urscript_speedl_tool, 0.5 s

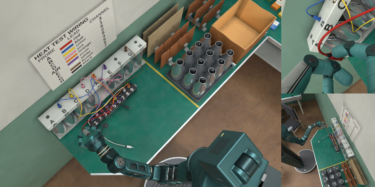R -271 1239 339, -66 38 65, 27 92 -27, 23, tips 0 28 105, 14 8 136, -14 8 137. Base. Camera 1505, 1 92 39, 100 -1 0

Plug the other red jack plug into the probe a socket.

speedl(in_tool([-0.095, -0.035, 0.086, -0.14, 0.08, 0.04]), a=5)
rq_move(240)
set_thumb([0.000, 0.000, 0.000])
set_index([0.000, 0.000, 0.000])
set_middle([0.000, 0.000, 0.000])
set_base([0.000, 0.000, 0.000])
